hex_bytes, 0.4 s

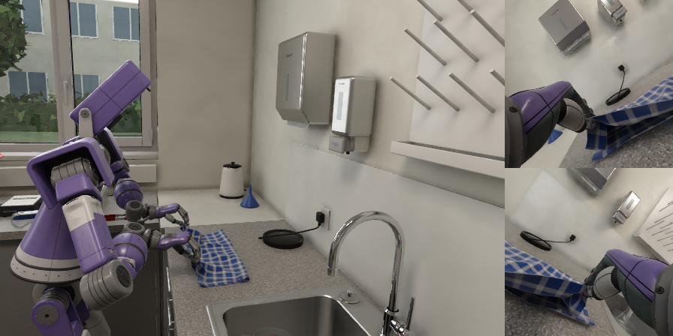R -174 533 1112, 60 79 11, 78 -61 14, 0, tips 13 42 125, 22 49 125, 3 48 126, -12 47 121. L -271 537 1446, 68 71 20, -68 71 -20, 0, tips 15 -41 125, 22 -52 126, 8 -48 126, -13 -47 122. Camera 1524, 1 19 98, 100 -4 0

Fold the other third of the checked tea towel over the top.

8068817CD7A78307DFFEA8008008008008008008008008008008008008077747E681C81880FFFF800800800800800800800800800800800800
